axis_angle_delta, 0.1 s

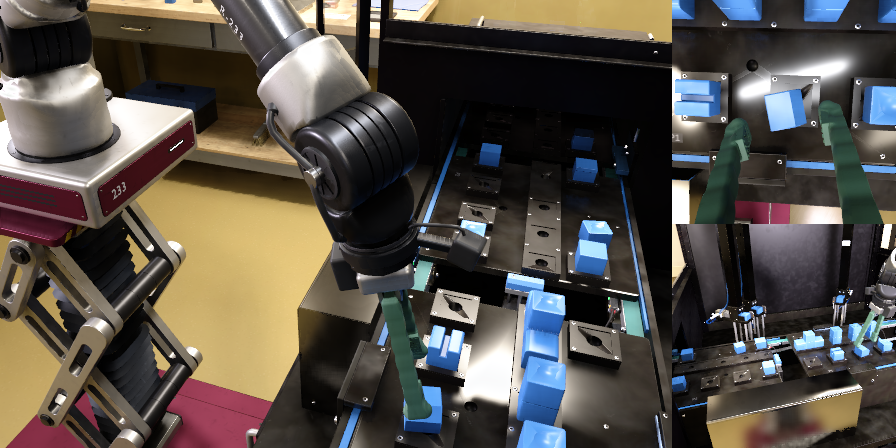R 666 -253 254, 24 6 -97, 24 -97 -1, 62. Camera 714 -659 706, -26 79 -55, 95 31 0

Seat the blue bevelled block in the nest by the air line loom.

position: 0.2 0.0 -0.5; rotation: -0.30 -0.95 0.12 0.5
